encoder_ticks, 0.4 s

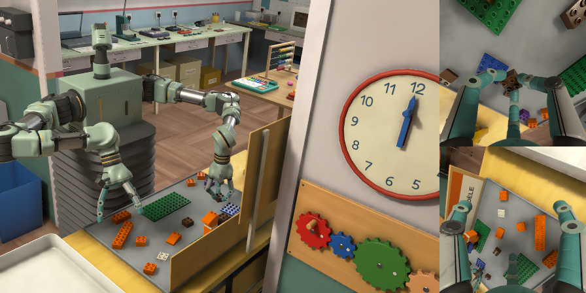R joints 102 57 -99 129 -142 96 50, 497 -263 962, 48 -4 -88, -88 7 -48, 142, tips 0 -82 147, 71 41 147, -71 41 147. L joints 89 27 -96 86 -122 101 -82, 553 129 871, 1 0 -100, -35 -94 0, 25, tips 0 17 143, 21 -9 145, -21 -8 145. Torso joints 321. Base. Camera 1359 -930 1723, -55 71 -44, 76 64 8
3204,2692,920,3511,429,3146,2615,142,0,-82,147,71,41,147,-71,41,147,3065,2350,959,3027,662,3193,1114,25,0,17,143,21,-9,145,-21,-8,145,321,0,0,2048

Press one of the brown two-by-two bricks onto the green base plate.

3204,2691,920,3510,429,3146,2615,142,0,-82,147,71,41,147,-71,41,147,3028,2332,1000,3287,590,3247,1537,10,0,7,139,-2,-1,133,2,1,134,321,0,0,2048
